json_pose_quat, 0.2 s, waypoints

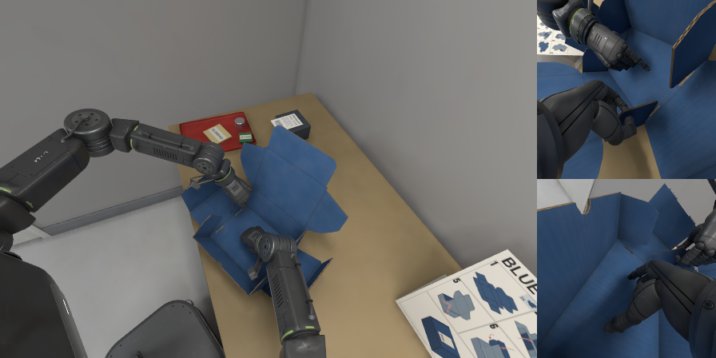R 500 -18 832, 0 0 -100, -1 100 0, 57, tips 12 -8 103, 13 86 105, 6 37 62, -8 34 55, -18 33 50. L 562 112 891, 25 22 -94, -9 98 20, 0, tips 15 -29 91, 16 -41 91, 5 -38 53, -9 -35 47, -18 -35 43. Base. Camera 351 -241 1571, 40 42 -81, 75 -66 2
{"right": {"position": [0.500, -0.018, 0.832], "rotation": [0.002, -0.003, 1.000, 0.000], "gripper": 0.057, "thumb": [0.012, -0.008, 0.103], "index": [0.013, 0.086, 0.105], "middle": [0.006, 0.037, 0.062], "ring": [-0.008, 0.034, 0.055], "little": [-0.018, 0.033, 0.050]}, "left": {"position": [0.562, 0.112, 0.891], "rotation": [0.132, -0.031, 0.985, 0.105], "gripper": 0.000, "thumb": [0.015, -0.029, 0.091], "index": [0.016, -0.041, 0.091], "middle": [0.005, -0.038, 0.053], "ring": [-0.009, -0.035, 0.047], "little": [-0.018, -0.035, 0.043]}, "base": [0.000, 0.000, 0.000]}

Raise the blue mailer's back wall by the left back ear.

{"right": {"position": [0.500, -0.020, 0.820], "rotation": [0.000, -0.002, 1.000, 0.000], "gripper": 0.041, "thumb": [0.013, -0.003, 0.105], "index": [0.011, 0.081, 0.106], "middle": [0.006, 0.037, 0.061]}, "left": {"position": [0.537, 0.111, 0.874], "rotation": [0.124, -0.027, 0.984, 0.125], "thumb": [0.017, -0.047, 0.079], "index": [0.019, -0.026, 0.079], "ring": [-0.009, -0.036, 0.047], "little": [-0.018, -0.034, 0.044]}}
